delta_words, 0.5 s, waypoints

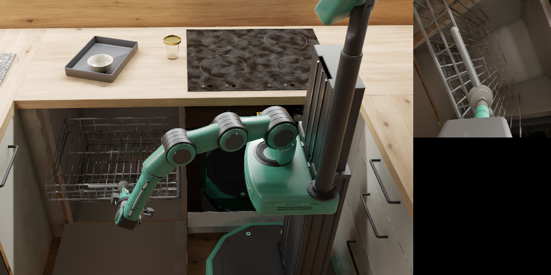R -300 1307 1360, -20 31 93, 29 -89 36, 40. Camera 1373, 1 62 78, 100 -1 0

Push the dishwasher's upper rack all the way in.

R left 5 down 1 away 116 tipright 1
